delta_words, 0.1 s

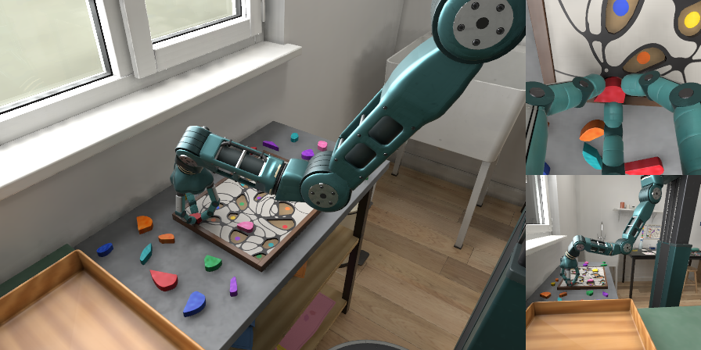R -166 628 716, 0 100 0, 45 0 -89, 18, tips 0 -18 152, 15 9 151, -15 8 152. Base. Camera 1447, 0 58 81, 100 1 0

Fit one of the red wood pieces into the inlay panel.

R down 2 close 15t500501500i498499499m502499499 B500500500
